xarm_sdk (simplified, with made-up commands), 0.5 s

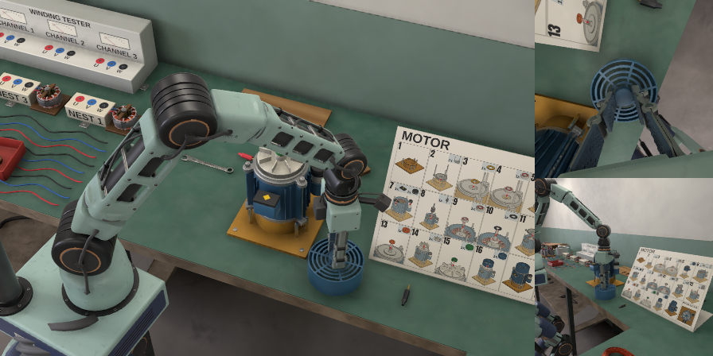R 360 -348 78, 0 1 -100, -78 -62 0, 30. Camera -557 -752 1358, 58 36 -73, 51 -86 -2
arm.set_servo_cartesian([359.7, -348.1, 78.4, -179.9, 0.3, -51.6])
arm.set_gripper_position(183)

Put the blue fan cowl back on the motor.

arm.set_servo_cartesian([361.6, -344.5, 194.0, -179.9, 0.3, -51.6])
arm.set_gripper_position(125)
